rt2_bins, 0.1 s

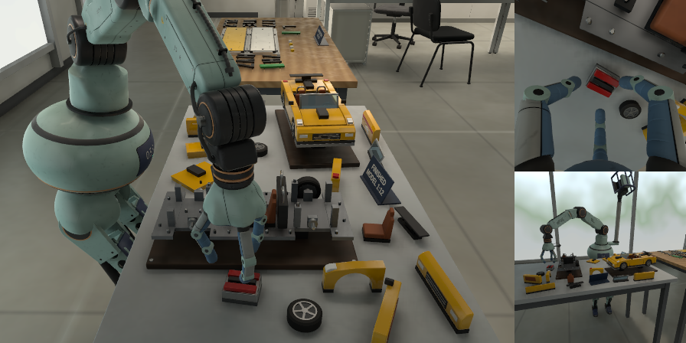R 349 -537 77, 0 1 -100, 99 -14 0, 65, tips 0 -40 147, 35 20 147, -36 20 147. Base. Camera 396 -1085 550, -2 87 -49, 100 2 0

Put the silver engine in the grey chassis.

0 128 128 123 128 128 128 138 128 128 128 128 128 128 128 128 128 128 128 128
